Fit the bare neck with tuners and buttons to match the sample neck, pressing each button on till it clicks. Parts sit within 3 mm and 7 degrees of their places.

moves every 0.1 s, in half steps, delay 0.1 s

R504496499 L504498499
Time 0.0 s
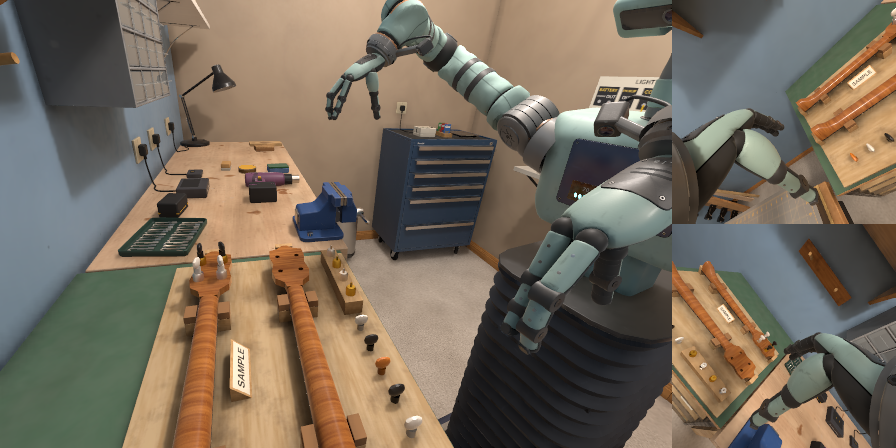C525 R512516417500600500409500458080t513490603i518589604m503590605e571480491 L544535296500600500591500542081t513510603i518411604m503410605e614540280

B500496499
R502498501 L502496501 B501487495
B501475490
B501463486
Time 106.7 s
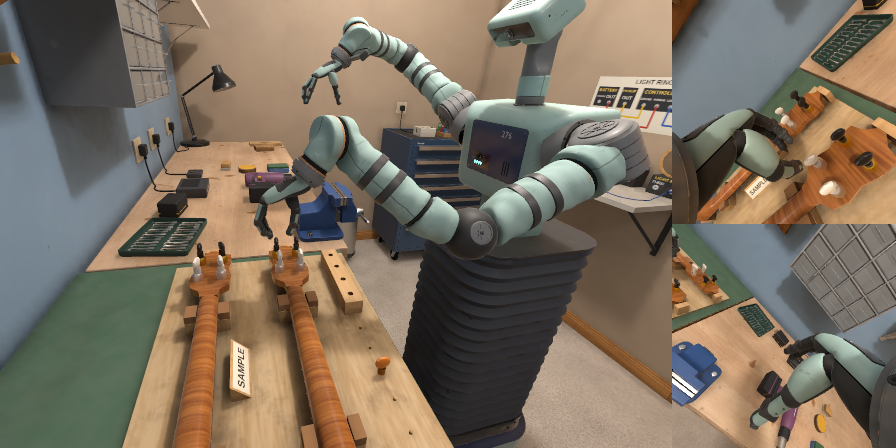C525 R493516501500600500403500474080t513490603i518589604m503590605e564480564 L477568387500600500597500526024t513479604i520443605m505442605e563558374

hold
L502498498
hold
hold
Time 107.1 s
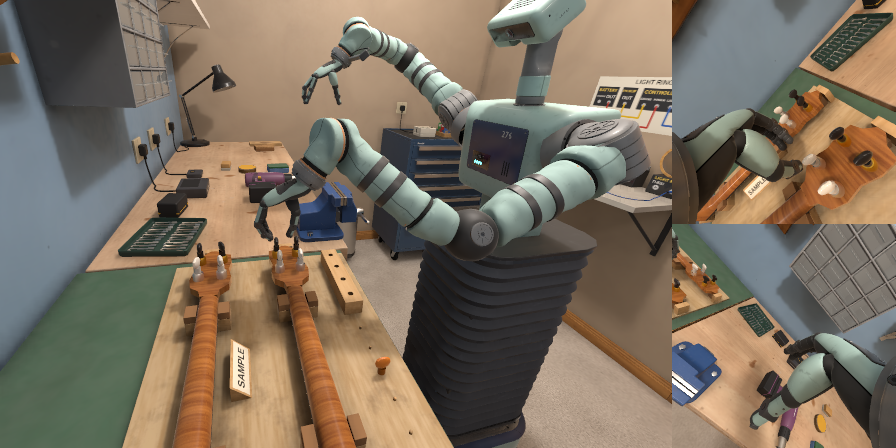C525 R493516501500600500403500474080t513490603i518589604m503590605e564480564 L477569387500600500597500526024t513479604i520443605m505442605e563558374

hold
L502512500500506502500
L502528502500514502500
L502534500500512500500
L504534498
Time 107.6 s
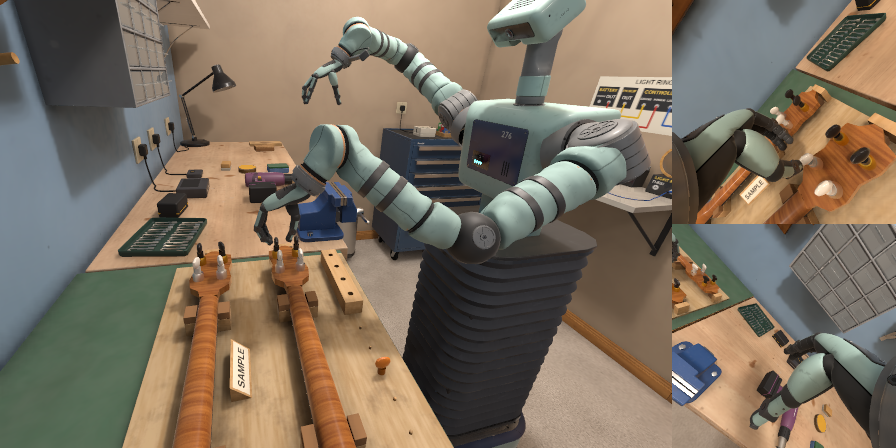C525 R493516501500600500403500474080t513490603i518589604m503590605e564480564 L477572388500600500598501521024t513479604i520443605m505442605e564560373

L504524498
L502516500
hold
hold
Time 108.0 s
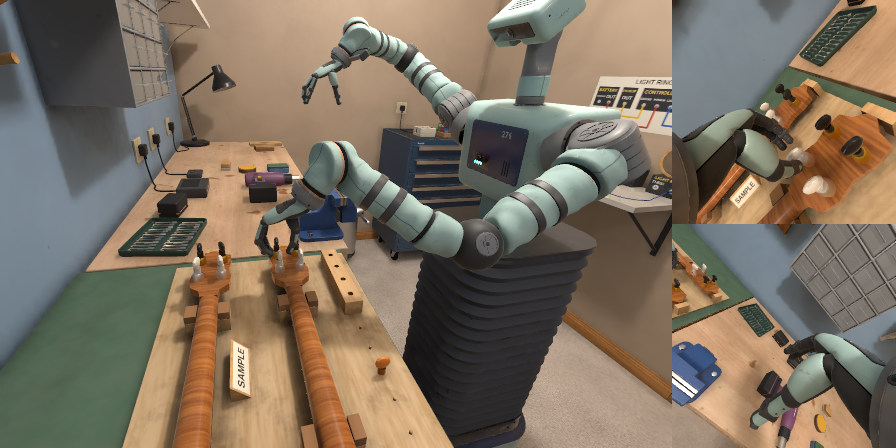C525 R493516501500600500403500474080t513490603i518589604m503590605e564480564 L477578387500600500598500519024t513479604i520443605m505442605e566563373

L504498498
hold
Lt500498500i500503500m500502500
Lt500495500i500505500m500505500
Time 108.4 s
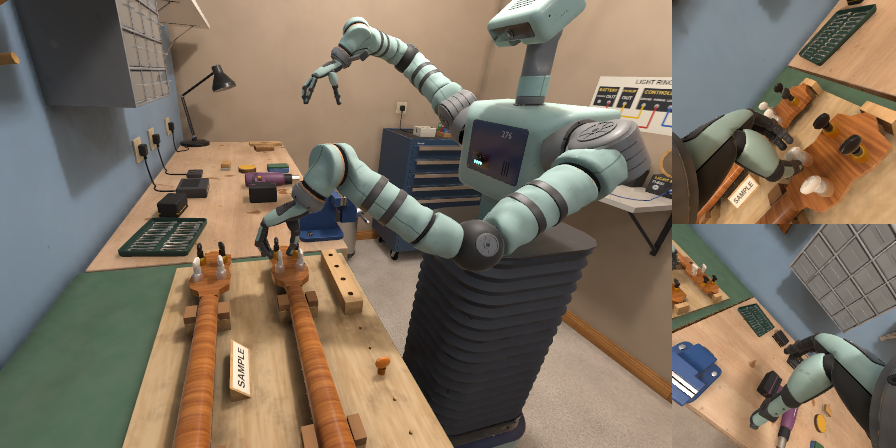C525 R493516501500600500403500474080t513490603i518589604m503590605e564480564 L477579388500600500598500519024t513479604i520443605m505442605e566563372

Li500505500
Lt500496500i500505500m500505500
Lt500496500i500505500m500505500
Lt500496500i500506500m500505500
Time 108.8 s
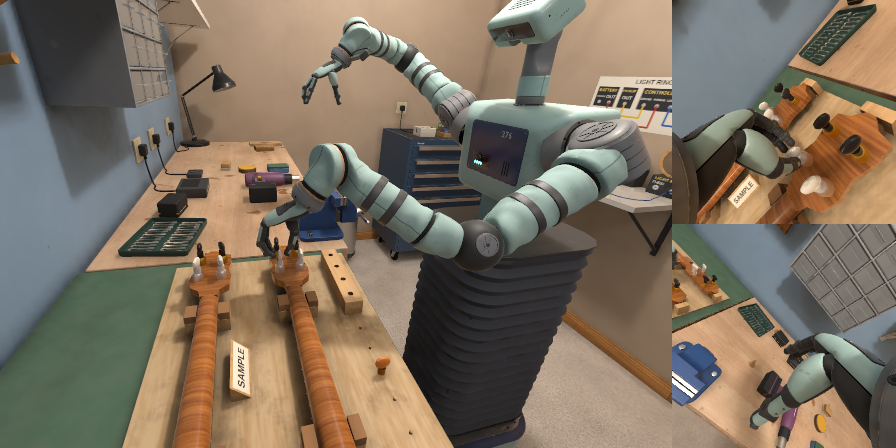C525 R493516501500600500403500474080t513490603i518589604m503590605e564480564 L477579388500600500598500519013t513474604i520449606m505448605e566563372

Lt500496500i500506500m500505500
Lt500496500i500506500m500505500
Lt500501500i500501499m500503500
Lt500495499i499503499m500501499
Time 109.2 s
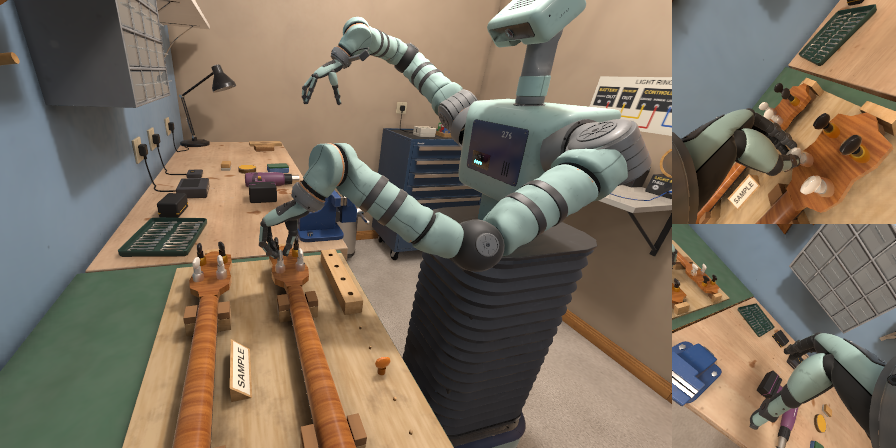C525 R493516501500600500403500474080t513490603i518589604m503590605e564480564 L477579388500600500598500519006t513472605i520454606m506453606e566563372

Lt501491497i499504498m500502498
hold
Li499505498m499504498
hold
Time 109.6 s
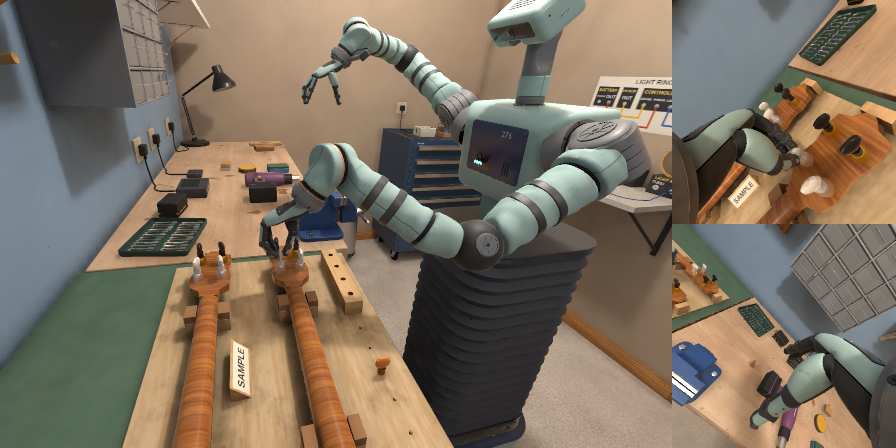C525 R493516501500600500403500474080t513490603i518589604m503590605e564480564 L477579388500600500598500519005t513471604i520454606m506453605e566563372

hold
L502496498500492500500m500503499
L502496498500484500500
hold
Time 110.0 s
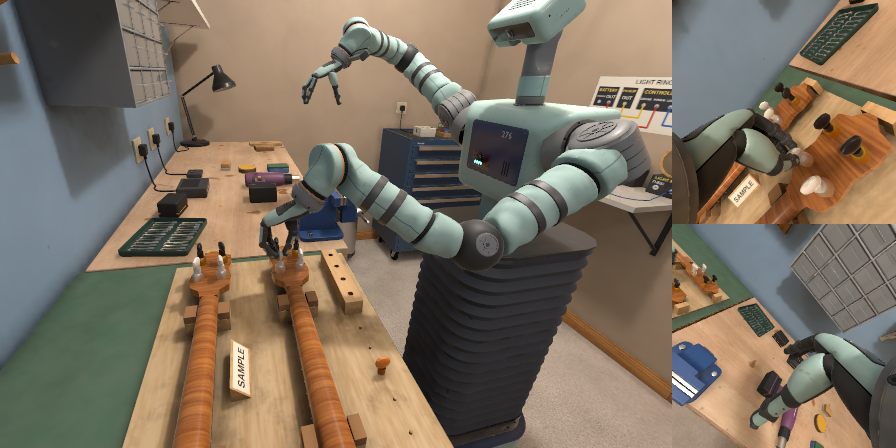C525 R493516501500600500403500474080t513490603i518589604m503590605e564480564 L477579387500600500598500522005t513471604i520454606m505453605e566563373

L504496500500496500500
hold
hold
Lt501494499i499504499
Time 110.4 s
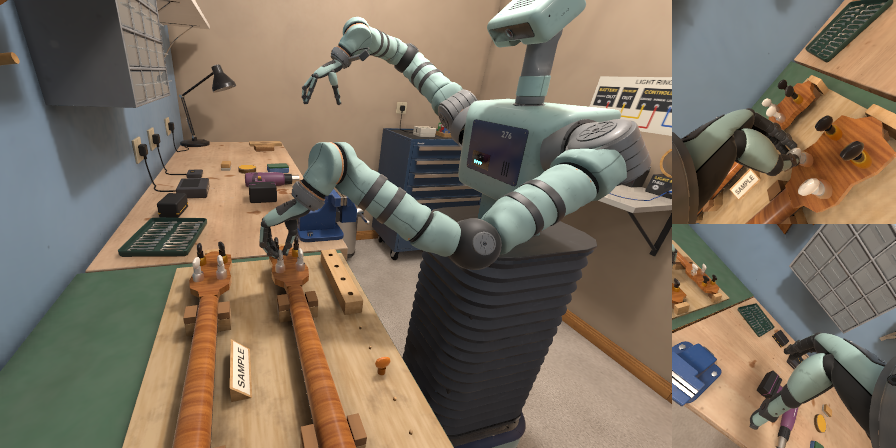C525 R493516501500600500403500474080t513490603i518589604m503590605e564480564 L477579388500600500596500527005t513471604i520454606m505453605e566563374

Lt500498500i500501500m500501500
Lt500501500i500499500m500499500
Li500499500m500498500
Lt500502500i500498500m500498500
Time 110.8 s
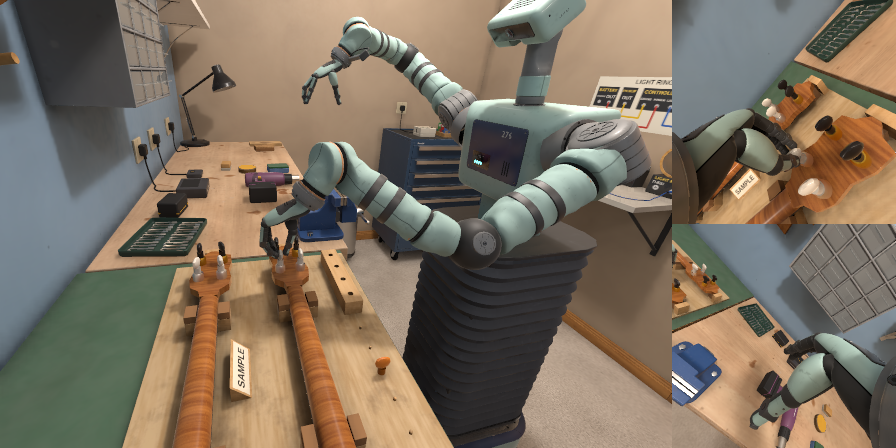C525 R493516501500600500403500474080t513490603i518589604m503590605e564480564 L477579388500600500596500527007t512472605i520453606m505452606e566563374

Lt500502500i500497500m500497500
Lt500505500i500493500m500494500
Lt500509500i500489500m500490500
Lt500506500
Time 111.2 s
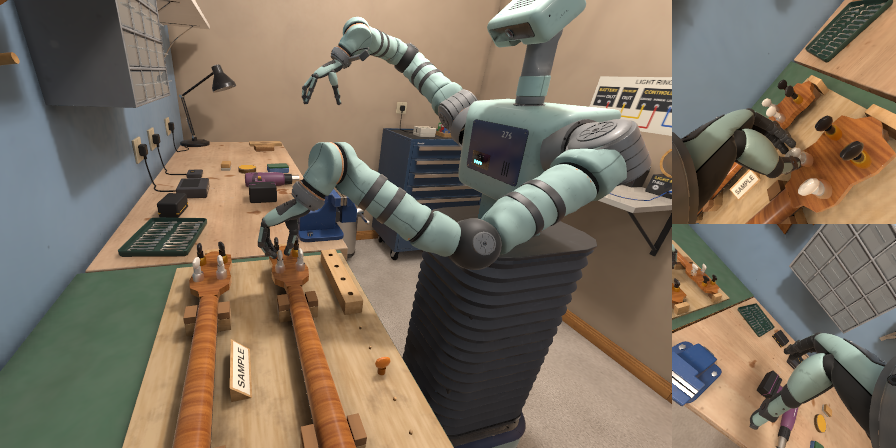C525 R493516501500600500403500474080t513490603i518589604m503590605e564480564 L477579388500600500596500527016t512476605i520448606m505447605e566563374

hold
hold
hold
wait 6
L502478498
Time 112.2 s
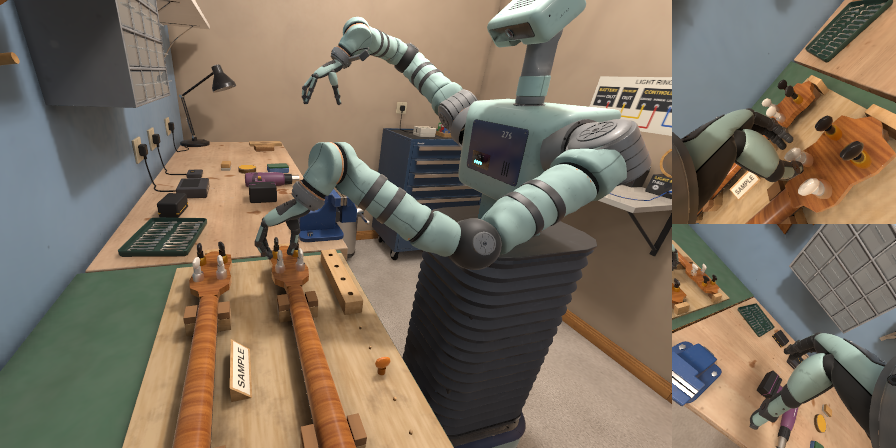C525 R493516501500600500403500474080t513490603i518589604m503590605e564480564 L477579388500600500596500527027t512481605i520441606m505441606e566563374

L504460498
L513454495
L521456494e499492490
L537468490
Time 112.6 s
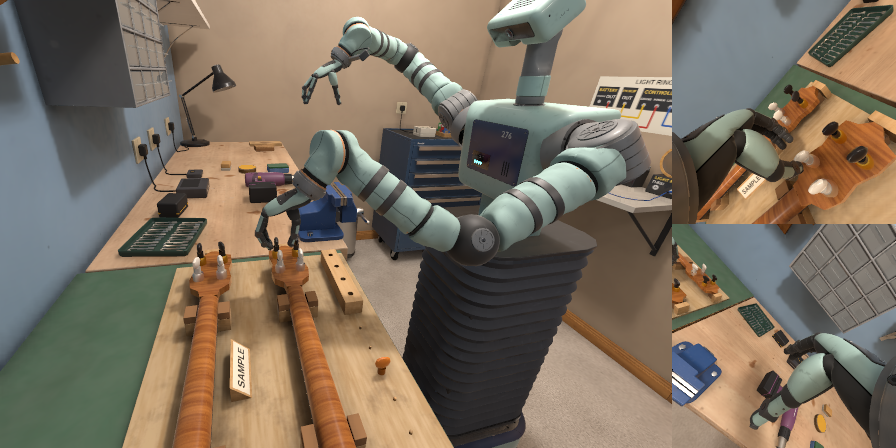C525 R493516501500600500403500474080t513490603i518589604m503590605e564480564 L478572387500600500596500527027t512481605i520441606m505441606e565561374

L554478484
L562478481
L564472481
L558464484
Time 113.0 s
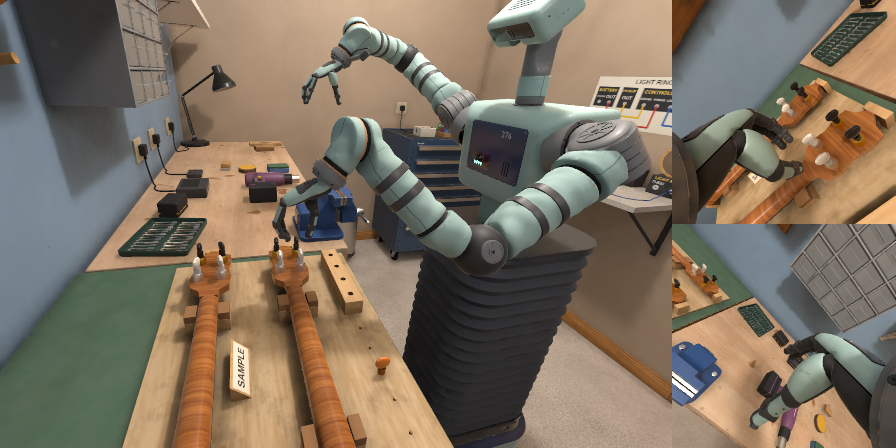C525 R493516501500600500403500474080t513490603i518589604m503590605e564480564 L488567385499600500596501527027t512481605i520441606m505441606e568565371

L548462487
L533470492
L521480494
L511490495
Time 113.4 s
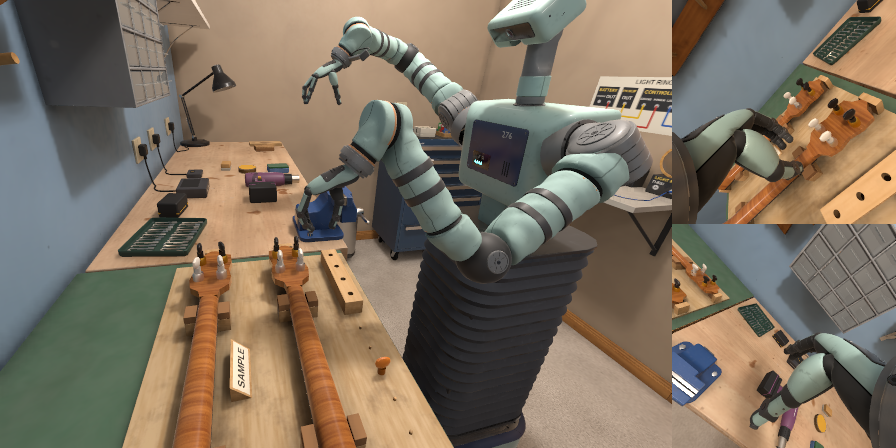C525 R493516501500600500403500474080t513490603i518589604m503590605e564480564 L498559382500600500596500527028t512481605i520441606m505441606e570568372

hold
L504496498
L504496500
hold
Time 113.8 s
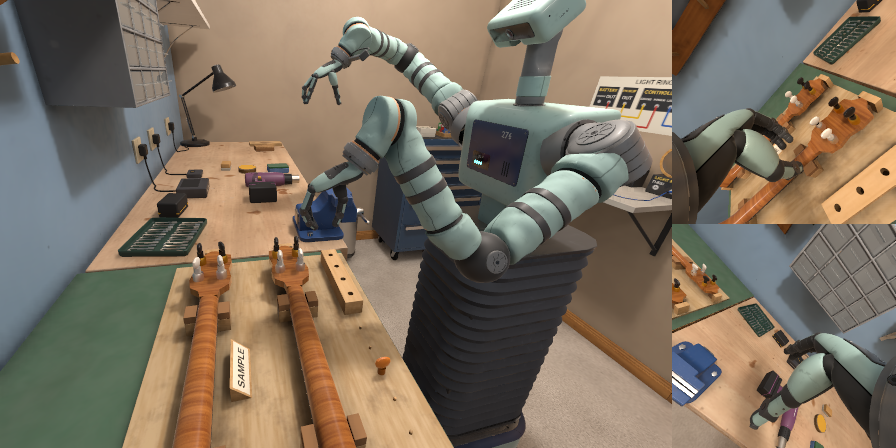C525 R493516501500600500403500474080t513490603i518589604m503590605e564480564 L499559381500600500596500527028t512481605i520441606m505441606e570568372

hold
hold
hold
hold
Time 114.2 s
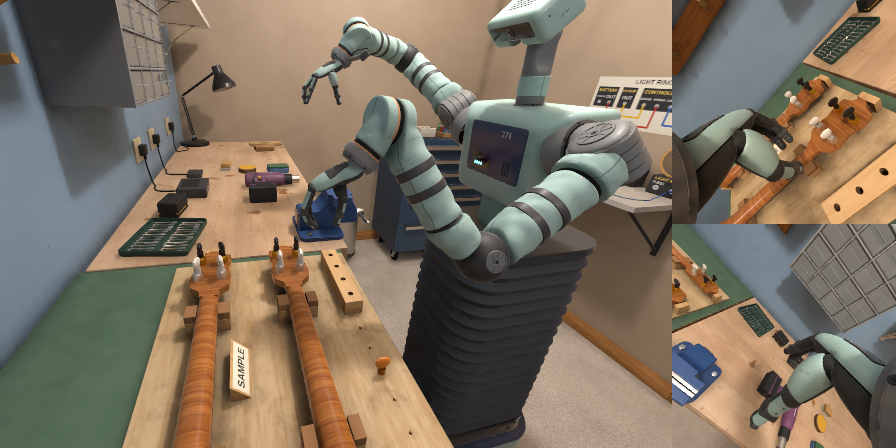C525 R493516501500600500403500474080t513490603i518589604m503590605e564480564 L499559382500600500596500527028t512481605i520441606m505441606e570568372

hold
hold
hold
hold
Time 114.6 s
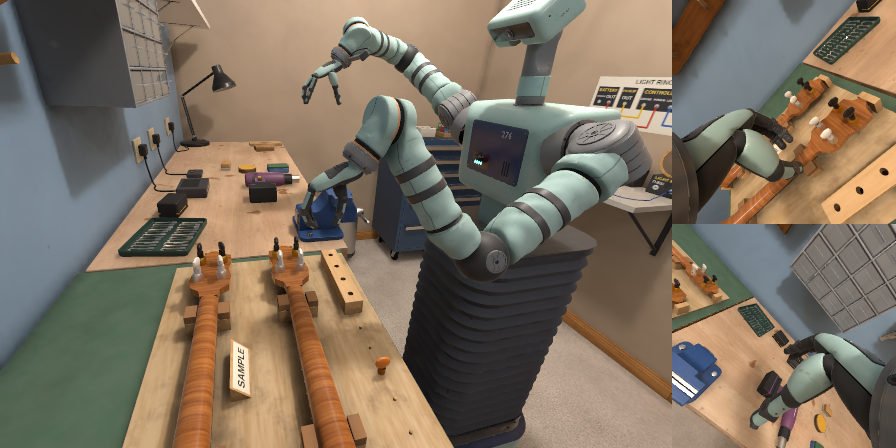C525 R493516501500600500403500474080t513490603i518589604m503590605e564480564 L499559382500600500596500527028t512481605i520441606m505441606e570568372

done
